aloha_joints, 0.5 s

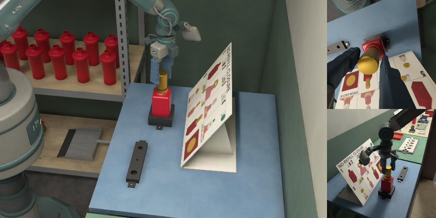R joints -14 43 87 -1 50 56, 635 144 995, 0 -1 -100, 67 74 -1, 50. Torso joints 262. Base. Camera 634 -1204 1955, -1 77 -64, 100 1 0
[-0.238, 0.751, 1.520, -0.011, 0.867, 0.985, 0.55, 0.262, 0.000, 0.000, 0.000]

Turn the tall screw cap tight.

[-0.252, 0.705, 1.611, -0.007, 0.825, -0.107, 0.55, 0.262, 0.000, 0.000, 0.000]
